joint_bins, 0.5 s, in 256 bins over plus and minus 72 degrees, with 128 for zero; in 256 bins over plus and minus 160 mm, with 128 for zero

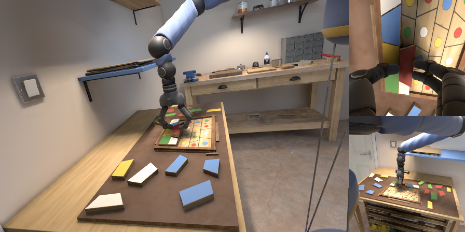R joints 84 52 -114 105 -63 -11 -22, 671 -357 61, 0 0 -100, -95 30 0, 27, tips 0 -27 159, 15 23 160, -15 23 160. Torso joints 904. Base. Camera 718 419 388, -6 -94 -32, -98 11 -16

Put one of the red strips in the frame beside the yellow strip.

127 127 127 126 130 128 127 21 128 128 128 128 128 128 128 128 128 128 128 128 128
